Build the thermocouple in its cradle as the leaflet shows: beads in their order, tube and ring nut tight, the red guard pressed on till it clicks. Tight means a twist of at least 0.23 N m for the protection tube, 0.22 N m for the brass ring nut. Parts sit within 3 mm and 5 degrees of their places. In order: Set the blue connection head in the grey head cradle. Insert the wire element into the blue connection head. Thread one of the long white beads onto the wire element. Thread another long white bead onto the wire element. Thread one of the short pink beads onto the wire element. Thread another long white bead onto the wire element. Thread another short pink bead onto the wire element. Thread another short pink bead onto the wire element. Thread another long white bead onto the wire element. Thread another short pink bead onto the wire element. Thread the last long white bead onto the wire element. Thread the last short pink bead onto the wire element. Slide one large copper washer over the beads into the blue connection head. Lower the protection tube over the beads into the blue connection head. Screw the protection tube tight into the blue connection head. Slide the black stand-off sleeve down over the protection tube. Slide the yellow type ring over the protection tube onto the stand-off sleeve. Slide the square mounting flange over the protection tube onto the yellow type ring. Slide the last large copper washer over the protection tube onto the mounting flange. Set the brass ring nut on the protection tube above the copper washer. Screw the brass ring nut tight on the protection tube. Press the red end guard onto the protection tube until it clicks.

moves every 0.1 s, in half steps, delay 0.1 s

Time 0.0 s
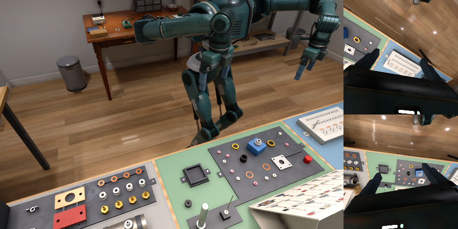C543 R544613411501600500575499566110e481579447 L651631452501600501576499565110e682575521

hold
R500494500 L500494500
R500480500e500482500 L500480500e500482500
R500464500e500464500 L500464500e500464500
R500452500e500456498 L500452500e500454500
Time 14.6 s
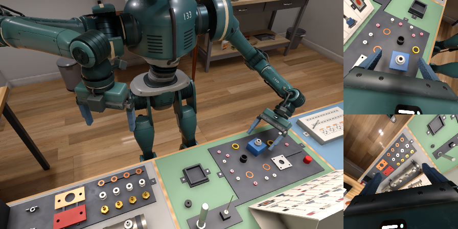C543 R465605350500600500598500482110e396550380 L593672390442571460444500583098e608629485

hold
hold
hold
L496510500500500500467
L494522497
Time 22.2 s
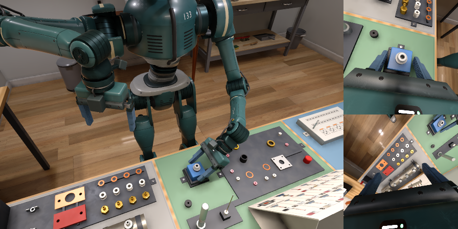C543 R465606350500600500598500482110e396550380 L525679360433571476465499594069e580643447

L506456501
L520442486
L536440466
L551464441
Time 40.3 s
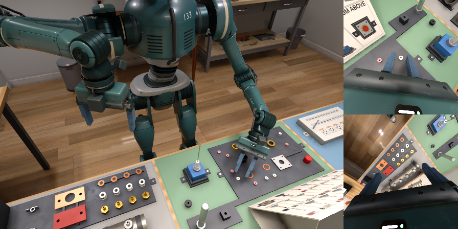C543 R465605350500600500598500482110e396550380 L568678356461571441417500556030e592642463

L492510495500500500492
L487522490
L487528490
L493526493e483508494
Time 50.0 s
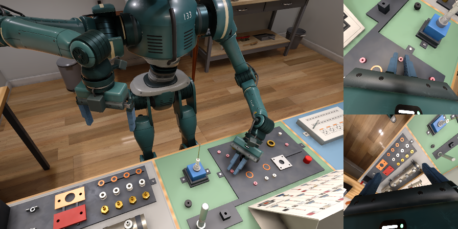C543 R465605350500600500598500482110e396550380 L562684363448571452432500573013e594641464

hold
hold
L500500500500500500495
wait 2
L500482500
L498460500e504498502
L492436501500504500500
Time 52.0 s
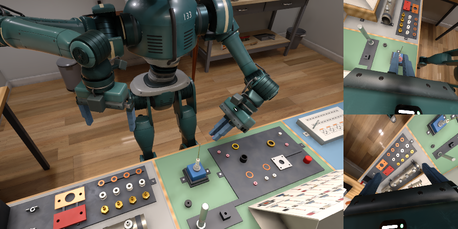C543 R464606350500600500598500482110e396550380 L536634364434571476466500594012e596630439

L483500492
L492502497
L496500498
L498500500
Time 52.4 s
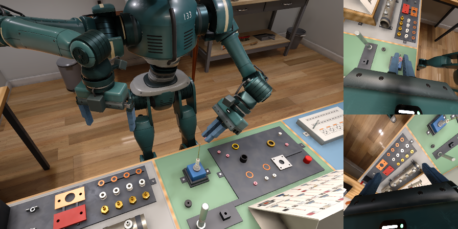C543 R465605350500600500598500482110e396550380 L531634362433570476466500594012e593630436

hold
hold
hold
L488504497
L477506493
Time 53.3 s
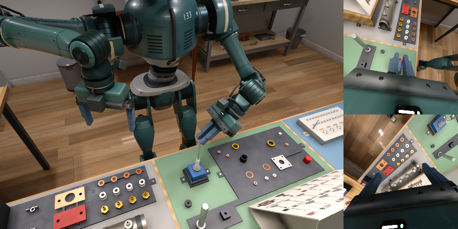C543 R464606350500600500598500482110e396550380 L526635361433570476466500594012e591631435

L500530500
L502548500e492518519
L502568500e487524525
L500578500
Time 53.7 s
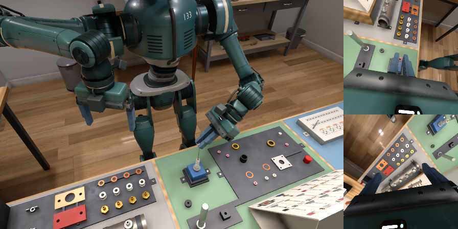C543 R465605350500600500598500482110e396550380 L526642361433570476466500594012e590633437

L500570500
L500552500
L500532500
L500518500500500498500
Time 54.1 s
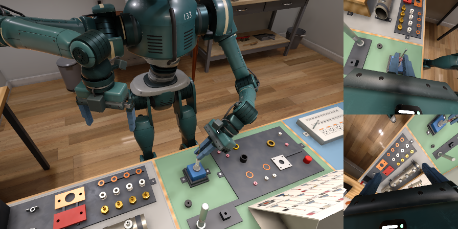C543 R465605350500600500598500482110e396550380 L526656361433570476466500594012e588637442

L500508500
L500502500500500500510
hold
hold
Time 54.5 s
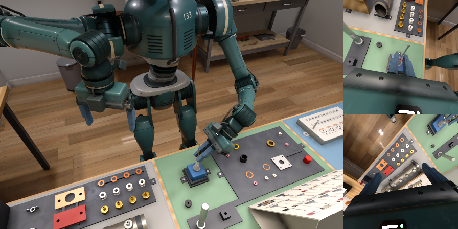C543 R465605350500600500598500482110e396550380 L526659361433571476466500594017e588638442

hold
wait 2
L517496506
L539494512500498500508
L565502509500490500500
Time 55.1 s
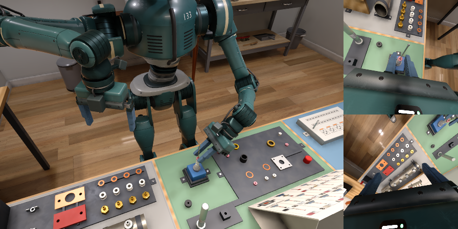C543 R464606350500600500598500482110e396550380 L527658361433571476466500594022e589638443

L585514499500480500500
L597526493500474500500e525500545
L604532489500470500500e519502544
L606534490500468500500
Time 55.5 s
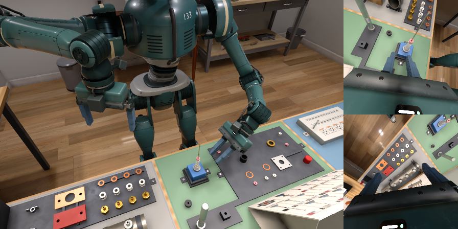C543 R465605350500600500598500482110e396550380 L544661361437571468454500589030e595637451

L606534488500468500500
L606534488500468500500
L606534488498468500500
L608532490498468498500
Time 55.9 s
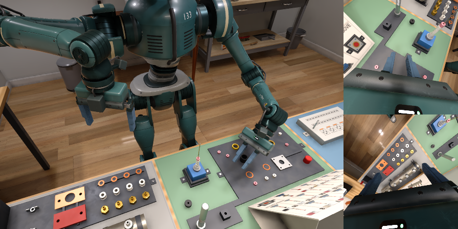C543 R465605350500600500598500482110e396550380 L567669359446571454434499575030e599636459

L604532491500468498500
L589526492500472500500e501500506
L567522493500480500500
L541514494500486500500
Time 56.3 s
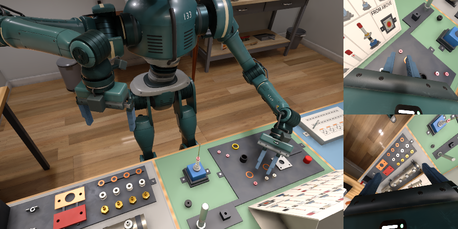C543 R465605350500600500598500482110e396550380 L589675357458571443419500559030e601635462

L523508496
L510504499500496498500
L506500499
hold
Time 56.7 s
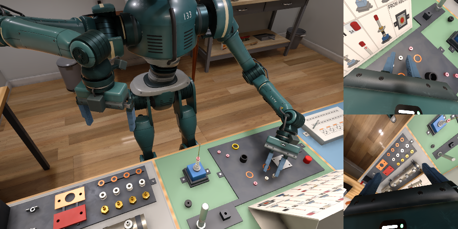C543 R465606350500600500598500482110e396550380 L595678356462571440415500553030e601635462

L500500500
hold
hold
L492512495500500500492
L485524490
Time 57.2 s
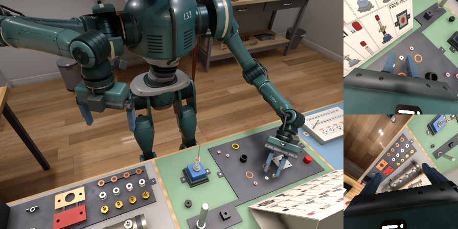C543 R465605350500600500598500482110e396550380 L595678356463571440415500553030e601635462

L485526490
L492524495
L496518498
L500512500
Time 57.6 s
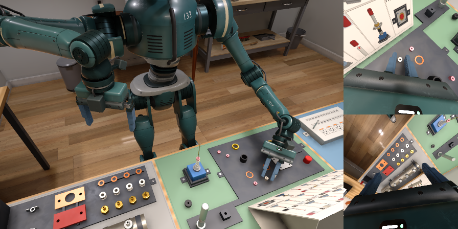C543 R465605350500600500598500482110e396550380 L593683354463571440415500553022e599637460

L500506500
hold
hold
L500500500500500500486
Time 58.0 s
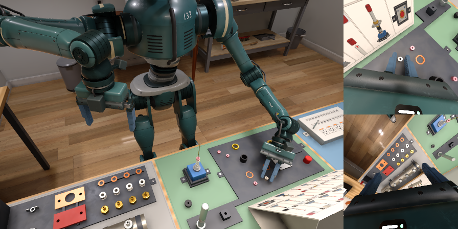C543 R465605350500600500598500482110e396550380 L593684354463571440415500553022e599637460

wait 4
L500500500500500500496
hold
hold
L500482500
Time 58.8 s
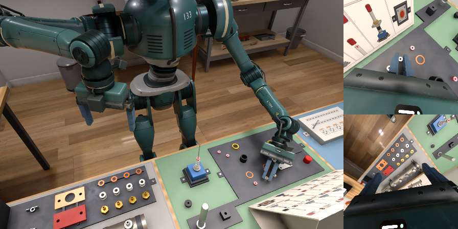C543 R465605350500600500598500482110e396550380 L593684354463571440415500553011e599637460

L496462500
L484442502500504500500
L467430506500510502500
L447430510500520502500e510492499
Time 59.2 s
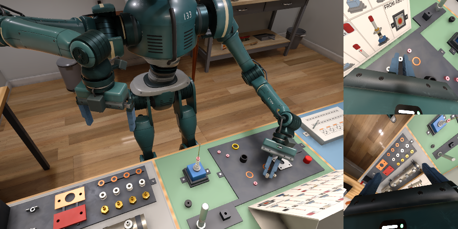C543 R465605350500600500598500482110e396550380 L591677354462571440416500554011e601636461

L430436514500528500500e505494492
L420436515500532500500
L418436517502532500500
L417434519502530500500
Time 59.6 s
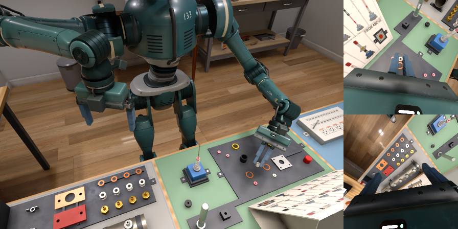C543 R465605350500600500598500482110e396550380 L578662357452571448427501568011e603634460

L415434519500530502500
L416436517500530502500
L418436517500532500500
L422438517500532500500
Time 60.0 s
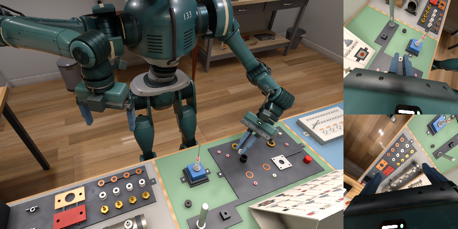C543 R465605350500600500598500482110e396550380 L560648361442571460444500583011e603631454

L426444514500530500500e484492448
L425456508502524502500e476496449
L426468498502516502500e471498453
L435482491
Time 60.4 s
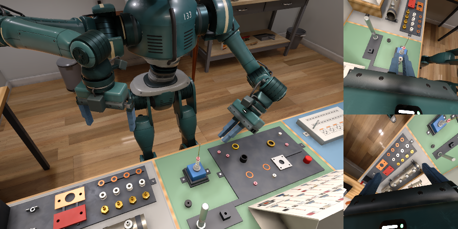C543 R465606350500600500598500482110e396550380 L543636364435571474463500593011e600629443

L449494488
L467500490
L481500492
L492500495
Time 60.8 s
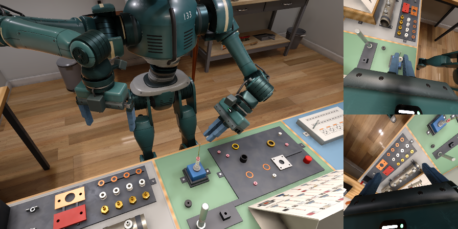C543 R465605350500600500598500482110e396550380 L532634362433571476466499594011e595630437

hold
hold
L500500500
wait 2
L484502496
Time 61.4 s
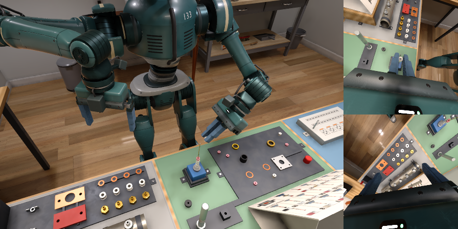C543 R465605350500600500598500482110e396550380 L531634362433571476465500594011e594630436

L473506493
L477508493
L488510497
L496516500
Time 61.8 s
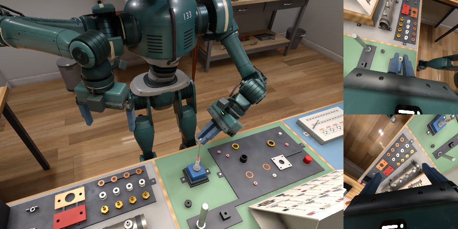C543 R464606350500600500598500482110e396550380 L526635360434571476465500594011e592630434

L498524500
L500546500
L500570500
L502576500
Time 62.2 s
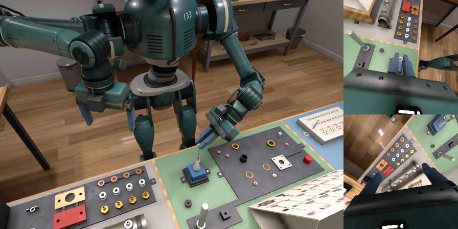C543 R464605350500600500598500482110e396550380 L526643361433571476466499594011e591632436

L500568500e487522523
L500546500e488516515
L500526500
L500510500
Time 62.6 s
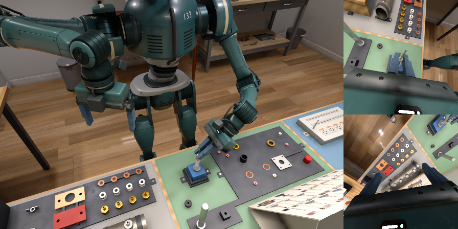C543 R465605350500600500598500482110e396550380 L526655361433570476466500594011e589636441

L500504500500500500510
hold
hold
hold
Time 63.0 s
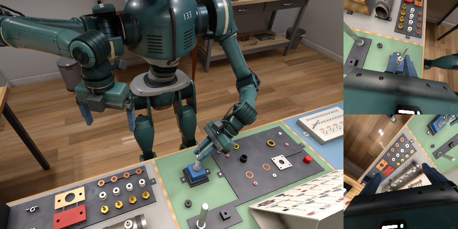C543 R465605350500600500598500482110e396550380 L526656361433570476466500594021e589637442

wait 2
L517496506
L536496516500500500508
L553514534500498500500
L561534551500496500500
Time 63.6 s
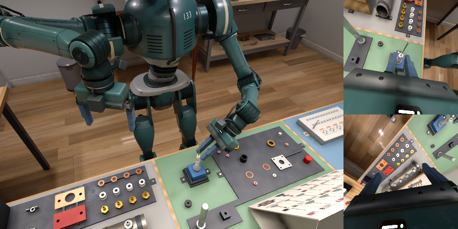C543 R464606350500600500598500482110e396550380 L530656362433571476465500594025e592636444

L564550559500494500500
L560556561500494500500
L557560563500494498500e521502587
L556556561500494498500
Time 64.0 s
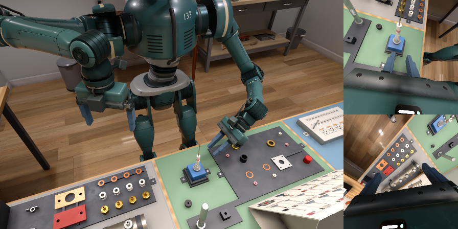C543 R465605350500600500598500482110e396550380 L543665374434571473462500592029e599637461

L547548551500496500500
L536536538500496500500
L522522523
L511512511
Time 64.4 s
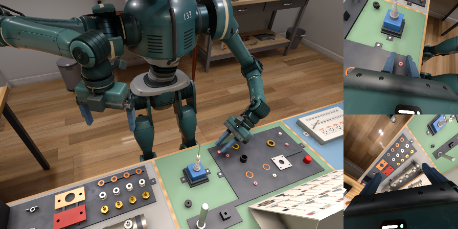C543 R465605350500600500598500482110e396550380 L553676385436571470458500591029e603635475

L506506505
L504504502
hold
hold
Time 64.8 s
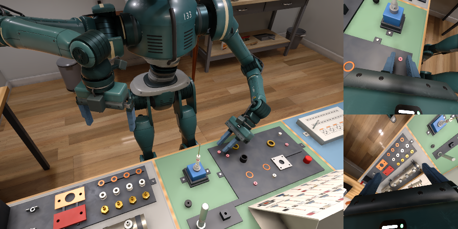C543 R465605350500600500598500482110e396550380 L555677387436571470458500591029e603635477

hold
L494512499500500500492
L488524501
L488528501
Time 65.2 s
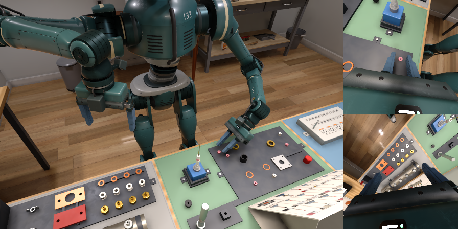C543 R465605350500600500598500482110e396550380 L554679387436571470458500591025e603635477

L492524499
L496518500
L500510500
L500504500
